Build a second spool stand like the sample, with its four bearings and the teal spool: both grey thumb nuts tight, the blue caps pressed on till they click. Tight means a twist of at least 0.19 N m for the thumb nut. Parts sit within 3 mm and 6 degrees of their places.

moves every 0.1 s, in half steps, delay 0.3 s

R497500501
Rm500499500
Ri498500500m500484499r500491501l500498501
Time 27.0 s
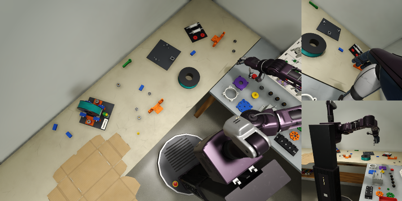C573 R623756373500600500444500583081t513490603i518589604m503590605r489590602l476588586e674692304

Ri496500500m500463488r500464495l502480506
Ri496500500m501452468r502446473l505455497
Ri497500500m502463463r502455456l506448474
Rm502483472l504465460
Rr501496480
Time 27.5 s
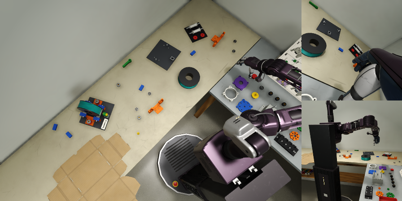C573 R623756373500600500444500583079t513490603i516589604m503573604r489578603l477583588e674692304

Rm500498494l500499487
Rt500501500i500499500m500500496r500501495l500501495
R498508506500506500500t500512501i500489501
R501522520500516500500t500512501i500487501
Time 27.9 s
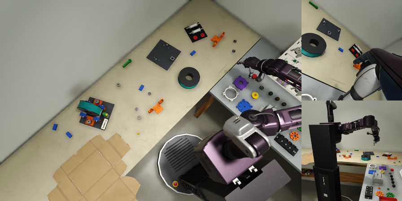C573 R623756373500600500444500583061t513489603i513589604m505537566r492533560l482532553e674692304

R505534532500526500500t500515501i500485501
R507542543500532500500t500504500i500497500
R508548546501536498500t500513500i500487500m500500498r500500499l500500499
R508550546501536498500t500505500i500496500m500500499r500500501l501500500
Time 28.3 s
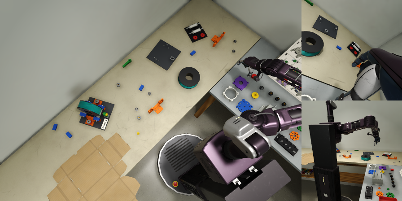C573 R623759376500600500451500587045t513500604i513577605m505537563r492534555l482533550e674693306

R508548546501536498500t501516499i501486499m500500499r500500499l501500499
R510548547501538498500t500499500i500502500m500500501r500500501l500500501
R511548545501538498500
R509548544500536500500
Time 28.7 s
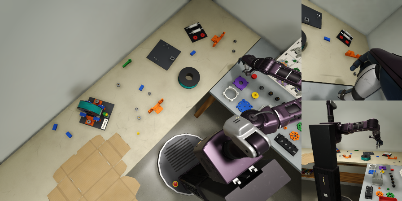C573 R625768384500600500470500596030t513510605i513567605m505537561r492534555l482533550e673699315

R508550546500536500500i499503500
R508548546501538498500
R511548545501538498500
R511548545501536498500
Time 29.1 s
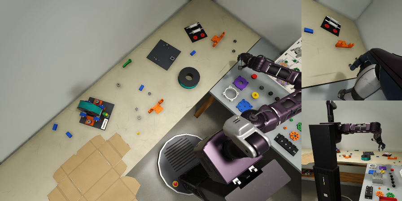C573 R628778394500600499496501600030t513510605i513569605m505537562r492534556l482533550e670705325

R509550544501536498500
R509548544501536498500
R509546544501536498500
R509544542501534498500
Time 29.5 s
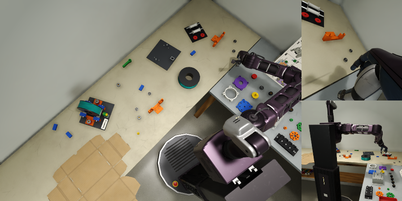C573 R630789404500600499523501597032t513509605i512570605m505537562r492534556l482533550e663711336

R507540536500532500500
R507534533500528500500
R505524522501518498500
R502510508501508498500
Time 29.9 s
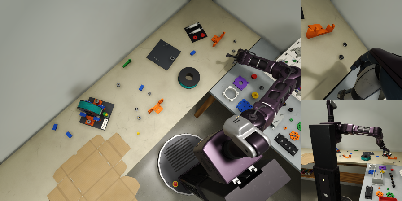C573 R633800414500600500549500587032t513509605i512570605m505537562r492534556l482533550e655718345

hold
hold
hold
hold
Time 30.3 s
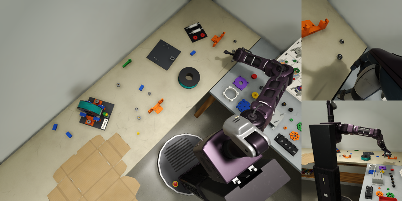C573 R634804418500600499559500581032t513509605i512570605m505537562r492534556l482533550e649723350

hold
hold
R497498498
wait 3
B504500499
B514502498
B527503496
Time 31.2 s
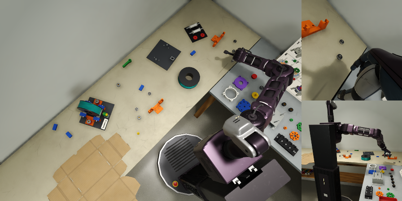C573 R633804418500600500558500581032t513509605i512570605m505537562r492534556l482533550e649723350

B540504494
B550505492
R495502504500500500500 B556507490
B560507490
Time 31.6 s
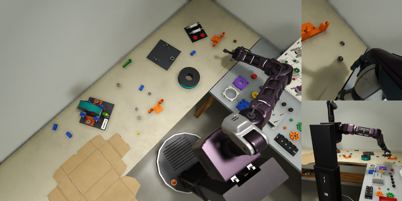C573 R632803420500600500559500581032t513509605i512570605m505537562r492534556l482533550e646723354

B561507490
B556506491
B549505492
B539504494
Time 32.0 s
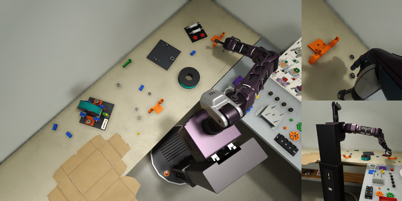C573 R622804436500600500561500579032t513509605i512570605m505537562r492534556l482533550e633723370

B527503496
B513501498
hold
hold
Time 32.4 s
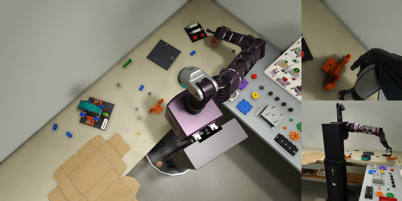C573 R610804455500600500563500578032t513509605i512570605m505537562r492534556l482533550e623723385

hold
hold
hold
hold
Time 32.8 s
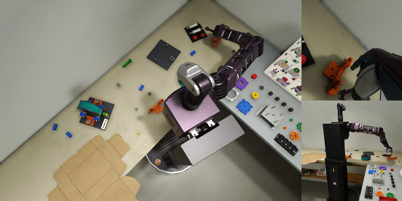C573 R610804456500600500563500577032t513509605i512570605m505537562r492534556l482533550e621722387

hold
R503522495
R507548493
R506560494
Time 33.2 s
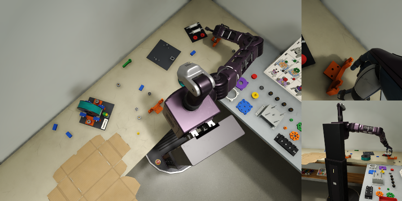C573 R609804457500600500563500577032t513509605i512570605m505537562r492534556l482533550e621723387

R502556497501502498500
R499546497
R499536497
R499520497
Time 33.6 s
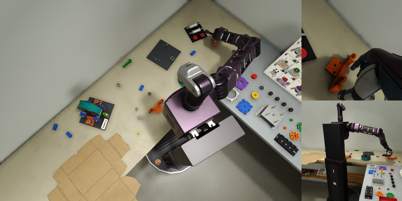C573 R611812456500600500563500577032t513509605i512570605m505537562r492534556l482533550e619726388

hold
R499498497500500500500
hold
hold
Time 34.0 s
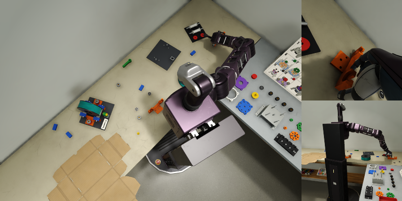C573 R611820456500600500564500577032t513509605i512570605m505537562r492534556l482533550e615731390

hold
Rt500505500i500495500
hold
Rt500505500i500495500
Rt500505500i500495500
Ri500495500
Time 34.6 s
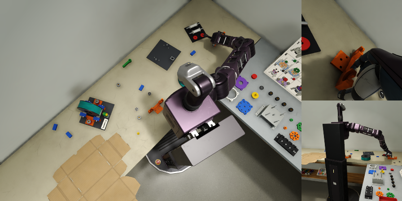C573 R611820456500600500564500577031t513509605i512569605m505537562r492534556l482533550e615731390

Rt500504500i500495500
Rt500504500i500495500
Rt500505500i500494500
Rt500503499i501496499
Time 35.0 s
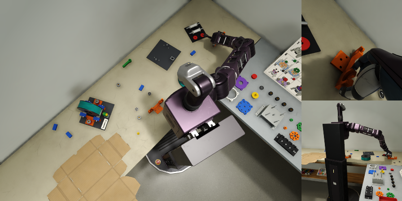C573 R611820456500600500564500577021t513516605i512562605m505537562r492534556l482533550e615731390

Rt501511497i502489497m500500498r500500498l501500498
Rt501519495i503481494m500500497
Rt502521494i503480494r500500497
Rt501521494i502480494m500500497l501500498
Rm500500497r500500498
Rt502521494r500500498l501500498
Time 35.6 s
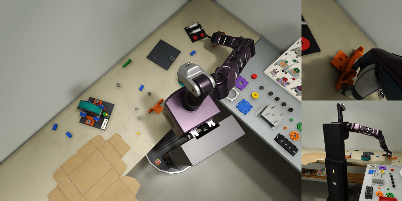C573 R611820456500600500564500577017t513518604i513559605m505537561r492534555l482533549e615731390

Rm500500497r500500498l500500498
hold
Ri504479493m500500498r500500498l500500498
R498482499m500500498r500500498
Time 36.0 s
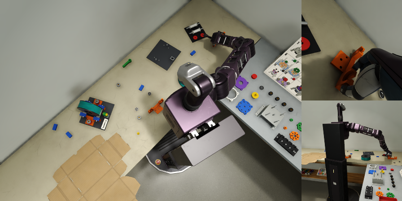C573 R611820456500600500564500577016t513519604i512559605m505537557r492534552l483533547e615731390

R497454498500498500500
R481438492500490500500m500501498r500501498l500501499
R454446482500478500500
R433462478500468500500
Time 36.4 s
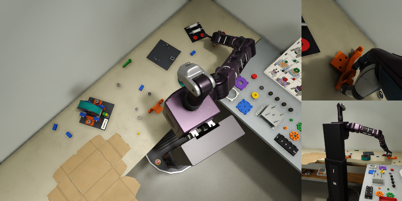C573 R611819456500600500564500577016t513519604i513559605m505537555r492533550l482533545e616731390

R426480475500462500500
R426492475500462500500r500501499l500501499
R427496473500462500500
R427494473500462500500
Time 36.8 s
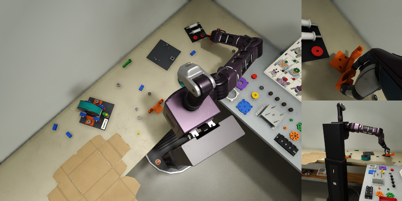C573 R601808453500600500550500587017t513519604i514559605m505538553r492534548l482534544e621724387

R427494473500462500500e497494505
R427494473499462502500
R426494475499462502500
R426494475500462500500
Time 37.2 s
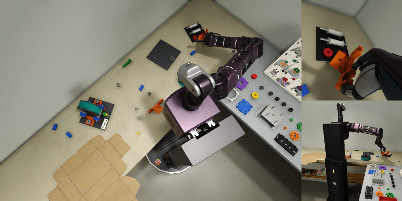C573 R586807447501600500524499597017t513519604i514559605m505538553r492535548l482535543e621724386

R426494475500464500500
R427494473500464500500
R427494473500462500500
R427494473499462502500t503521494r499501499
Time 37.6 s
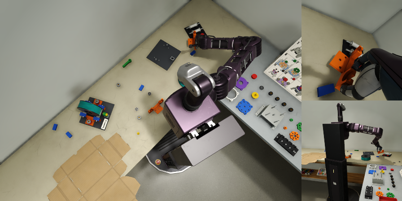C573 R573806443501600500501500600017t513519604i514559605m505538553r492535548l482535543e620724388

R426494475499462502500
R427496473500462500500
R427496473500462500500e472500520
R428494474500464500500
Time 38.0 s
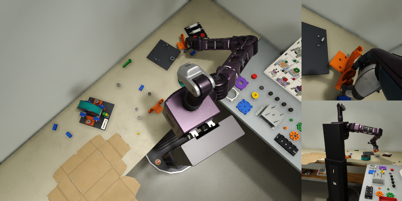C573 R558805438500600500474500597017t513519604i514559605m505538553r492535547l482535543e616726391

R427492476500464500500
R428496474500464500500
R430494475500464500500
R434494476500466500500
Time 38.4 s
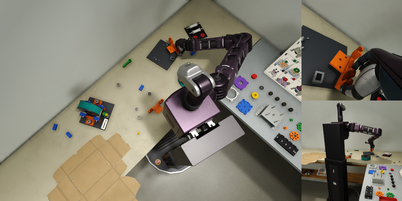C573 R541804432501600500446500584017t514519604i514559605m505538553r491536547l482535543e611727395

R441494478499468502500
R448496480499474502500
R456496483500478500500
R469496489500486500500
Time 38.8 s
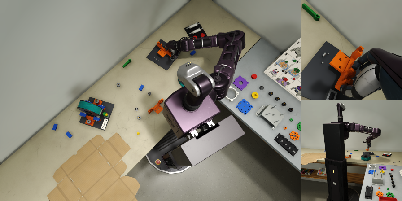C573 R527803427501600500427500568017t514519604i514559605m505538553r491536547l482535543e603728399

hold
hold
hold
hold
